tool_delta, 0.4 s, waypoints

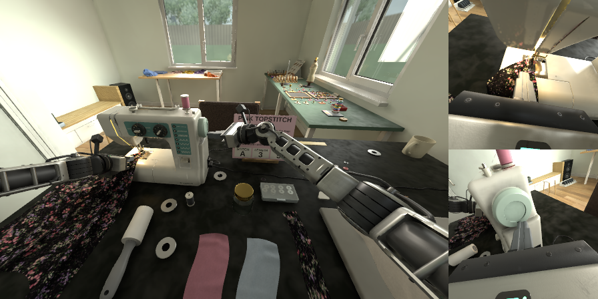R -50 277 504, -87 25 42, 43 0 90, 0. L -396 384 497, 9 50 86, 99 5 -13, 0. Base. Head 6 34. Camera 478, 0 56 83, 100 0 0

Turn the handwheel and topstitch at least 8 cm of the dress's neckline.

R527525507499499501501 L498498501500499500501 B500500500 E499495
